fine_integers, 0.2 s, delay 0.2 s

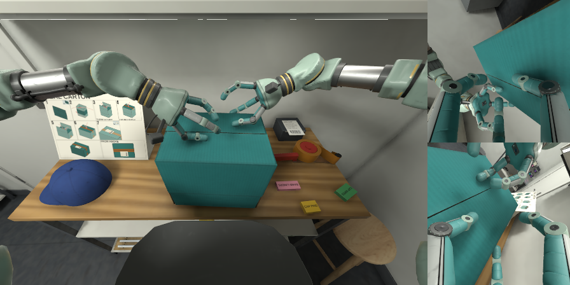R 524 -56 1104, -8 89 -45, 92 24 31, 82, tips 0 -49 147, 42 24 146, -44 20 146. L 422 7 1116, 0 -81 -58, -13 58 -81, 51, tips 0 35 147, 28 -16 146, -28 -16 146. Base. Head 0 45. Camera 108 0 1376, 71 0 -71, 0 -100 0
52395,-5617,110354,-11932,-18990,-10915,8160,0,-4924,14714,4220,2384,14621,-4439,2000,14648,42231,738,111554,1782,-27366,14039,5086,0,3522,14657,2807,-1590,14614,-2848,-1627,14642,0,0,0,6,7816

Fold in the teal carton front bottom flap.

52617,-7085,116425,-8344,-20552,-14043,7945,0,-4884,14723,4234,2347,14656,-4111,2282,14675,40238,29,116039,1663,-26489,14321,5466,0,3984,14837,2833,-1615,14622,-2895,-1627,14623,1,-3,-3,21,7812
